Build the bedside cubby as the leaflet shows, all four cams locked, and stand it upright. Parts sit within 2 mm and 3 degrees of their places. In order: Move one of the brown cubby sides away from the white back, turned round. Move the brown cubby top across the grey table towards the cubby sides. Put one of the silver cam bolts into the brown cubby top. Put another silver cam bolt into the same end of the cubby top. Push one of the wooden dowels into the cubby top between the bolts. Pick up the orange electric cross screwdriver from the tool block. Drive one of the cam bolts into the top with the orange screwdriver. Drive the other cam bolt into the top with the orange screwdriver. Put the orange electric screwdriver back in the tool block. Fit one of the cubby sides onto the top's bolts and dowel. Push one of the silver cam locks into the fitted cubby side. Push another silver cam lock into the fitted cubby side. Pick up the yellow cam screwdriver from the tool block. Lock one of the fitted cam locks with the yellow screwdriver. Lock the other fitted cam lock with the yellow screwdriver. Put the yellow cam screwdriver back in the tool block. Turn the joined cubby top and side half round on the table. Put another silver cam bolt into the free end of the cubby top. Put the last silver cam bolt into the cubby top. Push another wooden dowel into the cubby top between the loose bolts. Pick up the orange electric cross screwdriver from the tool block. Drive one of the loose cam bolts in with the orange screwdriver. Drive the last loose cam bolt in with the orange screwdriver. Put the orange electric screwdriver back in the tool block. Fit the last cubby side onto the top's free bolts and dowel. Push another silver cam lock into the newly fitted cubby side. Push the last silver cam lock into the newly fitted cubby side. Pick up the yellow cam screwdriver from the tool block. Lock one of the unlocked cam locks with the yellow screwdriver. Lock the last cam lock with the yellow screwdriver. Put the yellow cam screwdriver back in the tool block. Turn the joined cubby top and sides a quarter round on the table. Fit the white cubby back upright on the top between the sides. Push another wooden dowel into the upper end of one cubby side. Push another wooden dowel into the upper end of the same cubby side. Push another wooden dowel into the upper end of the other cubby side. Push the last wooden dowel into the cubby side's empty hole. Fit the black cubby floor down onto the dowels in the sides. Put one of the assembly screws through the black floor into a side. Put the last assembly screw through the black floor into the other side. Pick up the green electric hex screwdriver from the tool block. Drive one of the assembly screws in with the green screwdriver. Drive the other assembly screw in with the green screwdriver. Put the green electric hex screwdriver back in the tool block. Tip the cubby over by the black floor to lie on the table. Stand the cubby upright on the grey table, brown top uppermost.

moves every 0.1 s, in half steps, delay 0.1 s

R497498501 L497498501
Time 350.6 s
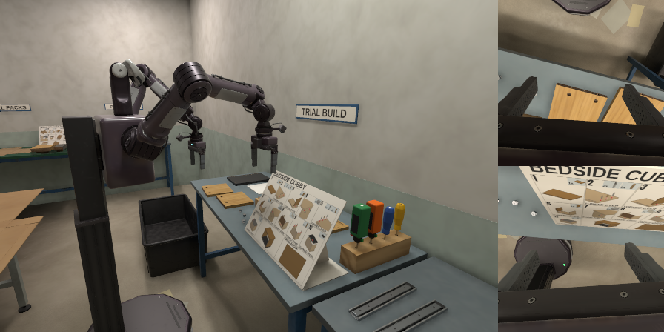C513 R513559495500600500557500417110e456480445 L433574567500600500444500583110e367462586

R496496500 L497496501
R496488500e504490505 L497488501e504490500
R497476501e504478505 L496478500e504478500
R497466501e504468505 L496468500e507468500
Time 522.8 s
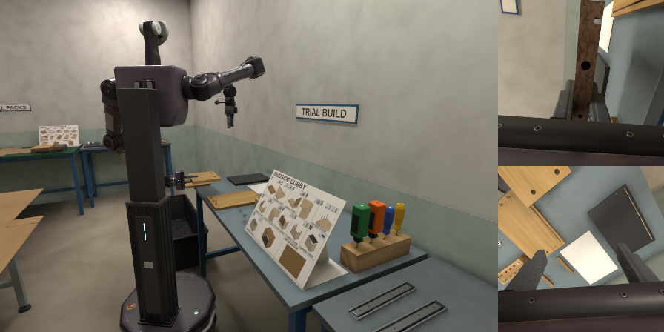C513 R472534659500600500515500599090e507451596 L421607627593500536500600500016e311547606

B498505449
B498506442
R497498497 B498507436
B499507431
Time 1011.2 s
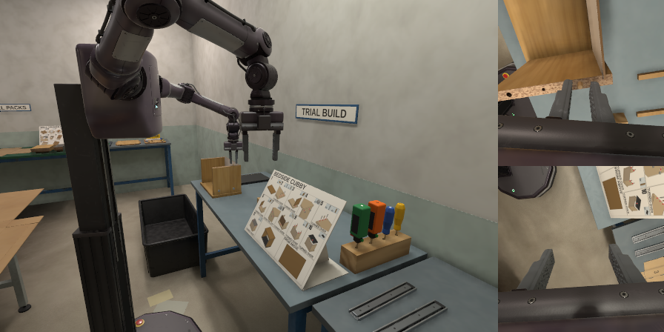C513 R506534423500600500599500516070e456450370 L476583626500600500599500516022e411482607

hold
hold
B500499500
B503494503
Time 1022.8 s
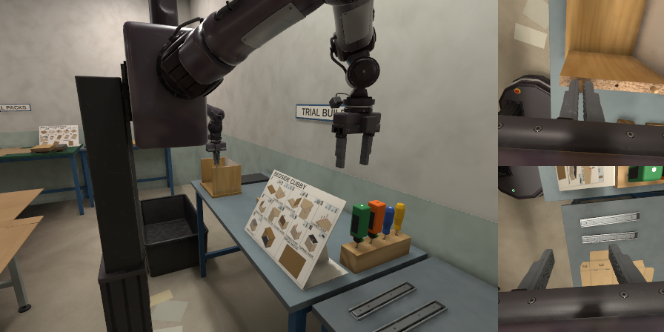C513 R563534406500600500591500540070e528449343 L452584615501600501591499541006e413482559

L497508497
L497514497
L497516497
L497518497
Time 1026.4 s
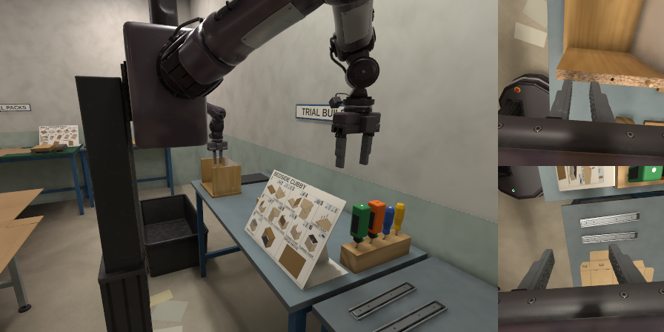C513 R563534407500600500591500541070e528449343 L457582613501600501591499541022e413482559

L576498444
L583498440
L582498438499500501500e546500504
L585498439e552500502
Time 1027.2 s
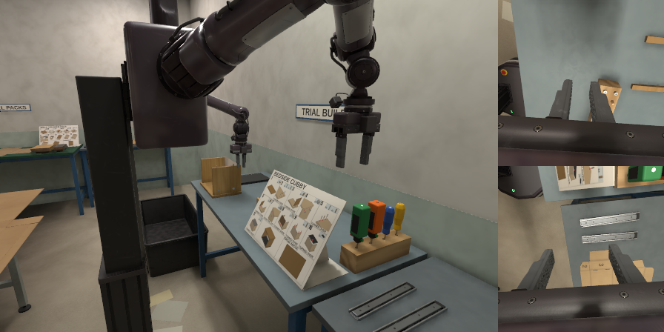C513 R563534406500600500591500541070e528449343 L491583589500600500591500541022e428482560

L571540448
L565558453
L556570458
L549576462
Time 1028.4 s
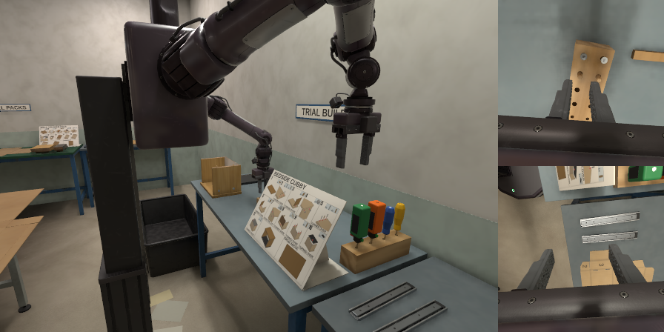C513 R563534406500600500591500540070e528449342 L517611571500600500591500541022e459500548

L497498500
L497498500
hold
hold
L496514498
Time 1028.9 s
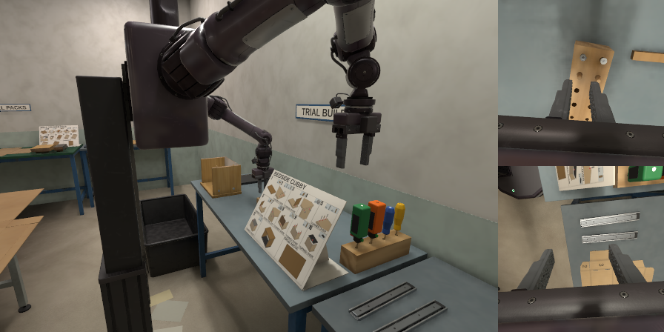C513 R563534406500600500591500540070e528449342 L518611571500600500591500541022e459500548

L493528498
L495530497
L497526497
L497524497
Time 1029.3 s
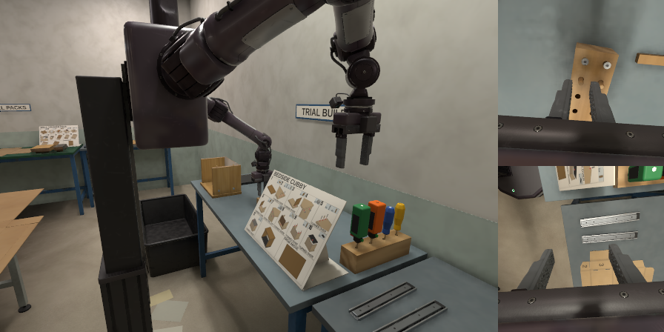C513 R563534406500600500591500540070e528449342 L517616571500600500591500541022e461503546

L496520498
L496510498
hold
hold
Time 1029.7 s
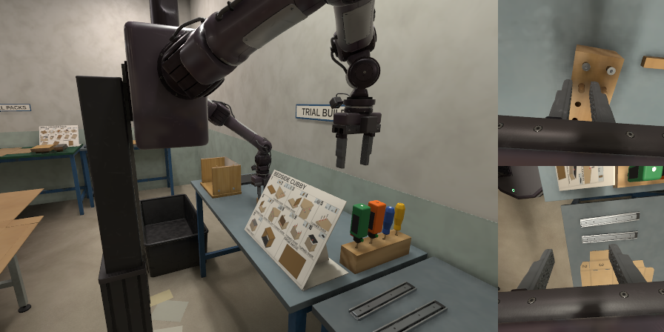C513 R563534406500600500591500541070e528449342 L517621571500600500591500541022e463506543

L497496497500500500478
hold
L497498497
hold
hold
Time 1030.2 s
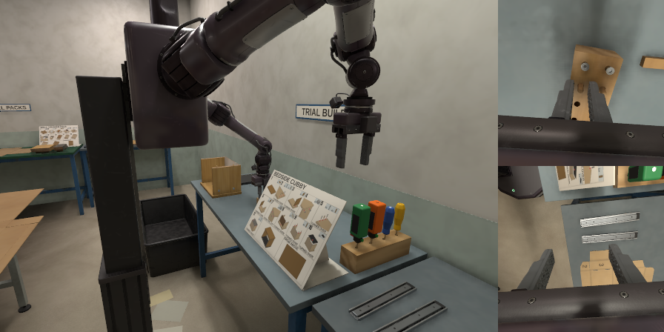C513 R563534406500600500591500540070e528449342 L517621571500600500591500541010e463506543

hold
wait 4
L495498497
hold
hold
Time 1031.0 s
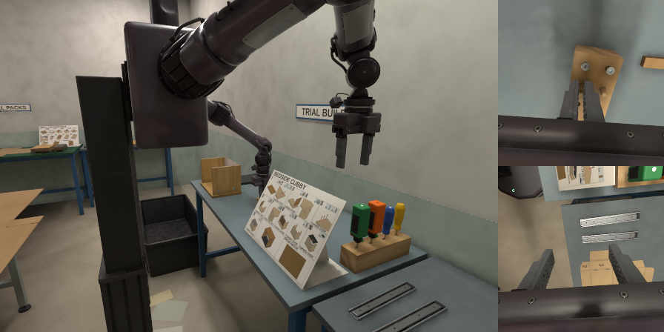C513 R563534406500600500591500540070e528449342 L517621571500600500591500541006e463506543

L496484498
L496468498
L496452498
L497438497
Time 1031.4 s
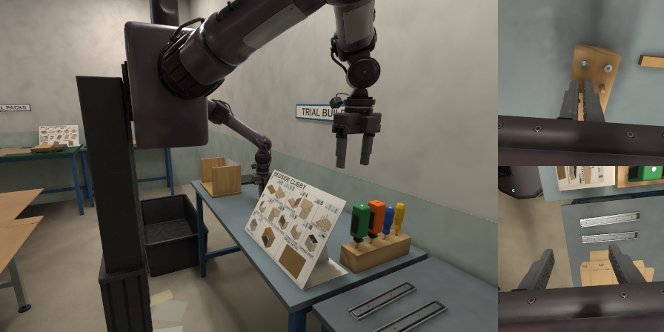C513 R563534406500600500591500541070e528449342 L517618571500600500591500541006e461504545

L497420497e481450527
L497406497
L496398498
L497396497
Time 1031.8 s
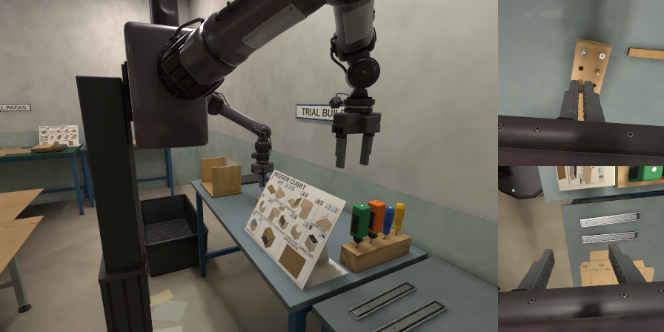C513 R563534406500600500591500540070e528450342 L517601571500600500591500541006e455494552

L497398497
L499402499
L497420500
L499444499e503468500
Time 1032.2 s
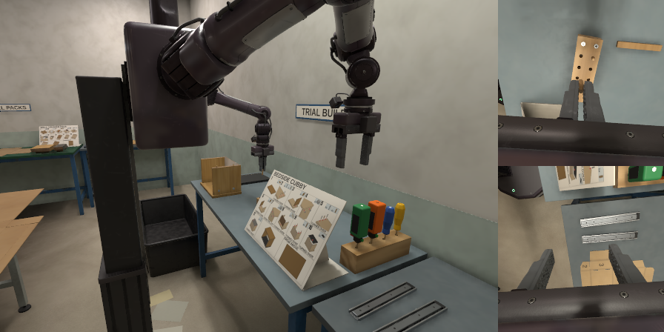C513 R563534406500600500591500540070e528450342 L517579571500600500591500541006e448484556

L497472497
L499490499
hold
hold
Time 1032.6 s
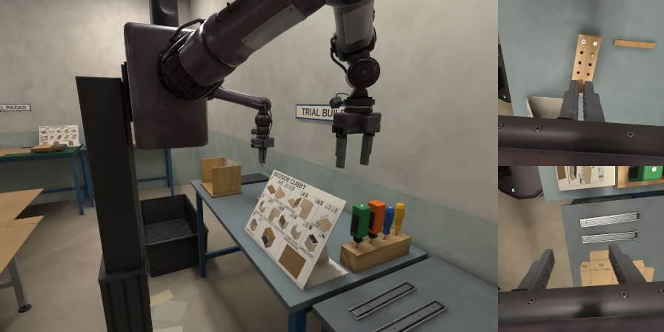C513 R563534406500600500591500541070e528450342 L517571571500600500591500541006e447479557

hold
hold
B501502501
B502509504
B505518508
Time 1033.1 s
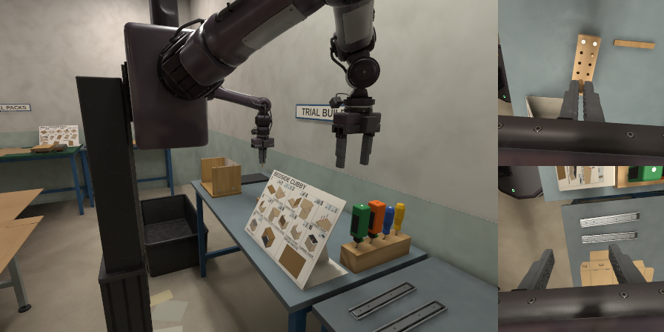C513 R563534406500600500591500541070e528450343 L517571571500600500591500541006e447479557

B508528513
B510537518
B511544521
B513550523
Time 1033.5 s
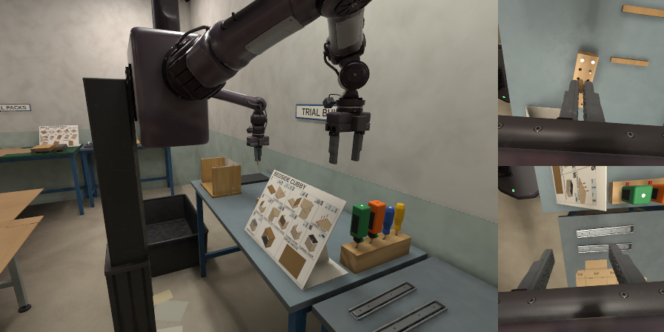C513 R562534422500600501590500544070e529450359 L510571585500600500590500544006e441479569

B514554525
B515557527
B515558528
B514558528
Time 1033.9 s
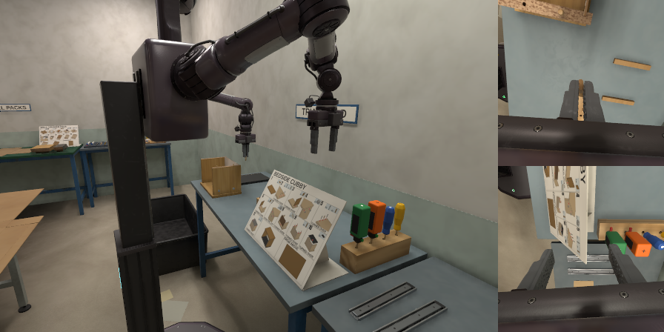C513 R557534457500600500586500551070e530450390 L492571615500600500586500551006e425479593

B514555527
B513552525
B512547522
B511541519
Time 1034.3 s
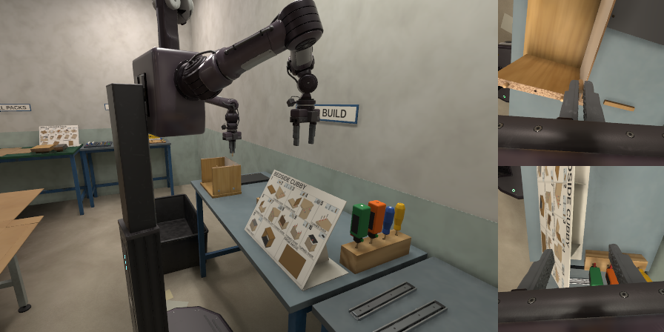C513 R549534493500600500582500558070e528450423 L471572646500600499581500558006e406479617

B509533516
B506524512
B504515507
hold
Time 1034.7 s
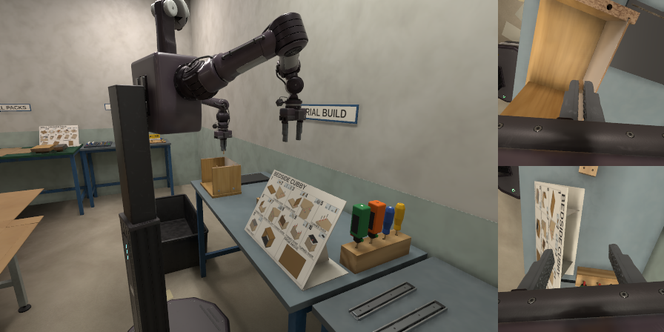C513 R543534515500600500579500562070e525450443 L457572663500600499578500562006e394479631

hold
hold
hold
hold
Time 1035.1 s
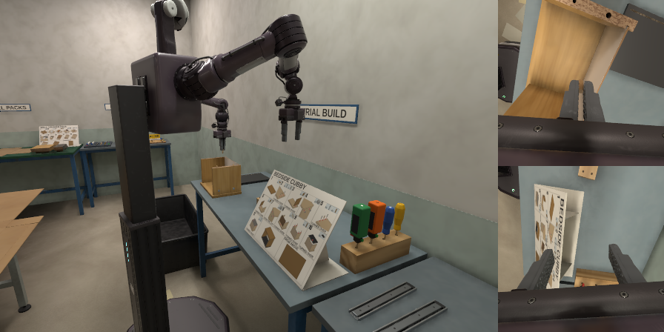C513 R543534515500600500578500562070e525450445 L457571663500600500578500562006e393479633

hold
hold
hold
hold
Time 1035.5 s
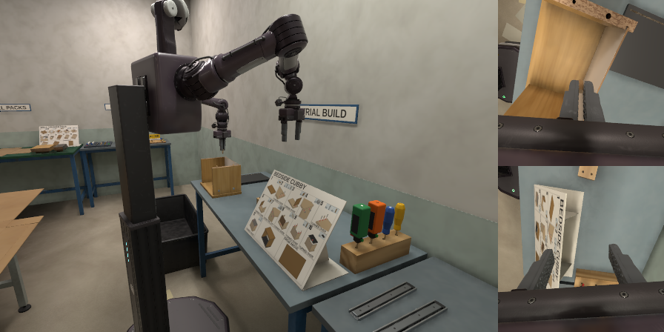C513 R543534516500600500578500562070e525450445 L457571664500600500578500563006e393479633

hold
L493500517
L483504542e525490501
L475506569
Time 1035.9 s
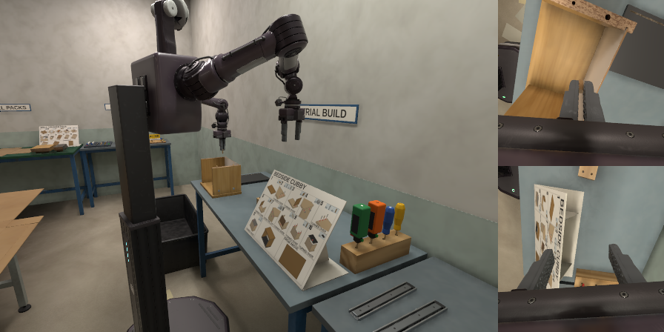C513 R543534516500600500578500562070e525450445 L456572667500600500578500563006e395478633

L472506586
L472514573
L482518552
L489522526
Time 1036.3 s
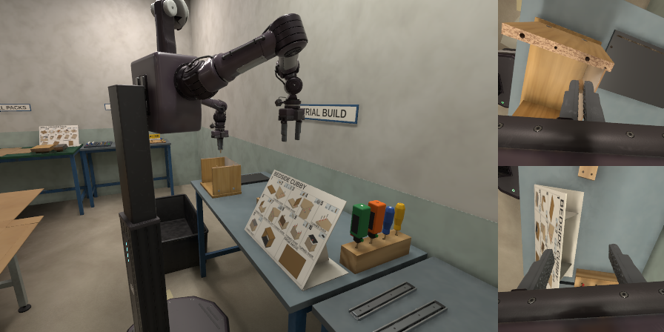C513 R543534516500600500578500562070e525449445 L451574682500600499578501563006e401480632

L496524505
L497516495
L497504495
hold
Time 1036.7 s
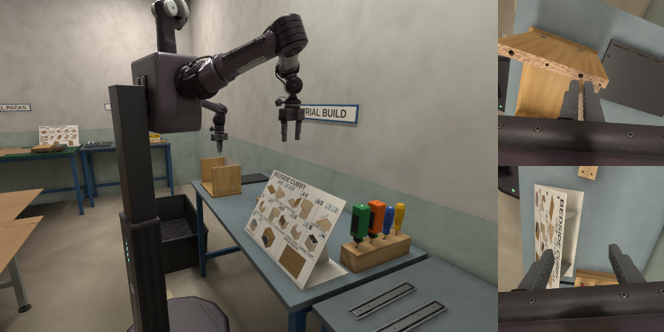C513 R543534516500600500578500562070e525449445 L450579686500600500578500562006e406483631

hold
L496504497502500499500
L495510498
L494512496
L495512496
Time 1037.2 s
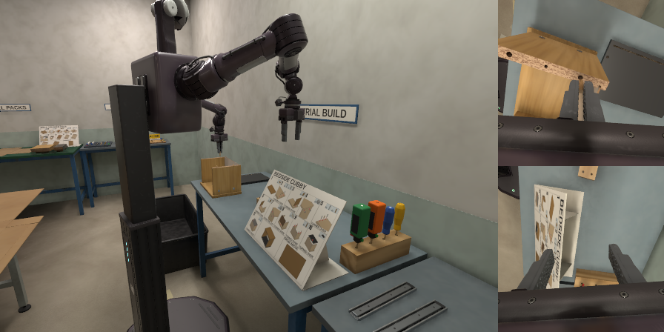C513 R543534516500600500578500562070e525449445 L450580686500600500578500562006e405484631

L498510496
L498508496
L498506496
L497506495
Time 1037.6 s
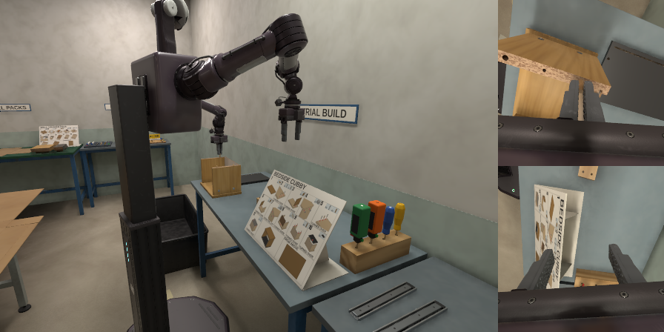C513 R543534516500600500578500562070e525449445 L449583686500600500578499562006e406486630

hold
L497504495
hold
hold
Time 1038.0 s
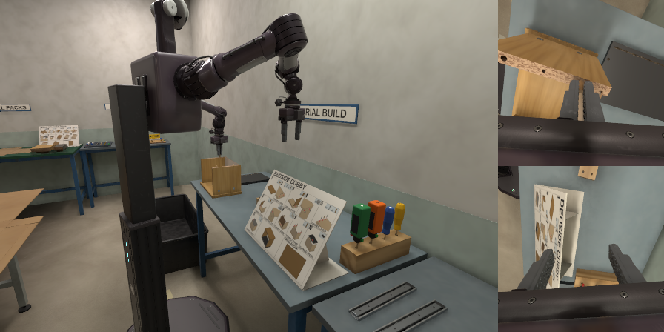C513 R543534516500600500578500562070e525449445 L449584686501600501578499563006e406486630

hold
hold
hold
L498506496
L498512496
